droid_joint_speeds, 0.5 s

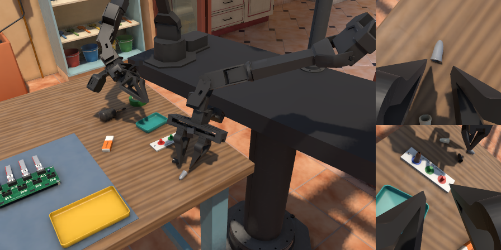R joints 19 18 112 65 52 21, 419 -193 103, 1 76 -65, 71 46 54, 27. L joints 56 51 57 -27 62 -101, 466 23 29, 45 6 -89, 20 -98 4, 27. Camera 898 479 575, -57 -59 -57, -70 71 -4

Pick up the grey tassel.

[0.00, 0.00, 0.00, 0.00, 0.00, 0.00, 0.59, -0.03, 0.07, -0.04, 0.00, -0.05, -0.02, 0.59]
